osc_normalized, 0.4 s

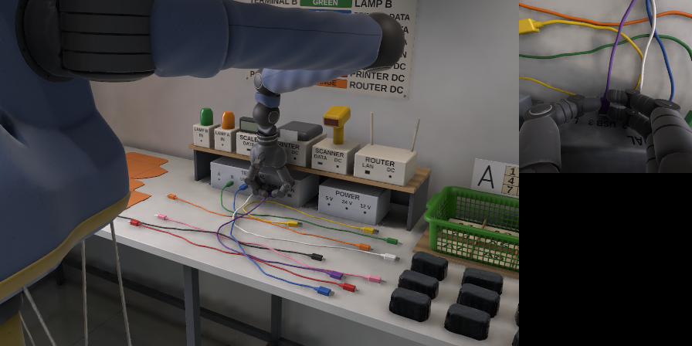R 814 -166 34, 12 0 -99, 3 100 0, 8, tips 0 -18 159, 15 10 159, -15 14 160. Base. Camera -549 -763 662, 85 39 -35, 42 -91 0

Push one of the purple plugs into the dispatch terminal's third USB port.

[0.024, -0.008, -0.002, 0.067, -0.003, -0.007, 1.00, 0.000, 0.000, 0.000, 0.000, 0.000, 0.000, 0.000, 0.000, 0.000, 0.000, 0.000, 0.001]
